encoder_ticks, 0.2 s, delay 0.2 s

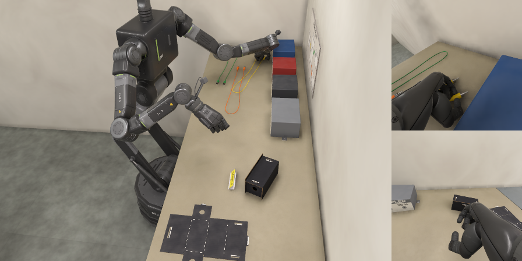R joints 20 46 -6 120 44 -82 55, 470 -288 173, 14 40 -91, 94 -34 0, 12, tips 17 28 106, 18 66 107, 6 44 74, -10 40 66, -22 39 60. L joints 45 16 44 50 -60 -94 127, 399 642 0, 16 36 -92, 96 -26 7, 0, tips 17 -35 106, 19 -58 107, 6 -43 66, -10 -40 60, -21 -40 54. Torso joints 373. Base. Camera 930 -1379 1112, -36 69 -63, 91 42 -7
2274,2574,1978,3409,2549,1116,2678,12,17,28,106,18,66,107,6,44,74,-10,40,66,-22,39,60,2560,2231,2549,2616,1370,983,3498,0,17,-35,106,19,-58,107,6,-43,66,-10,-40,60,-21,-40,54,373,0,0,2048

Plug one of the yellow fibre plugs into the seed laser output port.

2274,2575,1979,3409,2550,1116,2677,12,17,28,106,18,66,107,6,44,74,-10,40,66,-21,39,59,2516,2181,2534,2818,1381,935,3344,1,18,-39,103,19,-53,105,6,-44,64,-11,-42,57,-21,-41,52,373,0,0,2048
